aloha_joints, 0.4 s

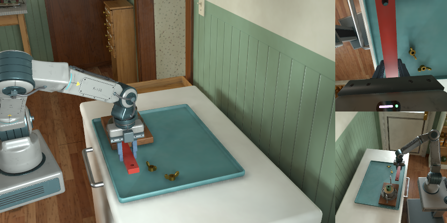R joints -83 -45 -98 127 -54 60 -63, 373 -215 85, 0 0 -100, 98 -18 0, 35. Torso joints 542. Camera -45 -1282 826, 42 79 -45, 88 -48 -2
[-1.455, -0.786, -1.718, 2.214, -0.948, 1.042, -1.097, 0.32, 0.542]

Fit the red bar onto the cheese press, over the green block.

[-1.447, -0.661, -1.484, 2.218, -0.741, 1.127, -1.025, 0.00, 0.542]
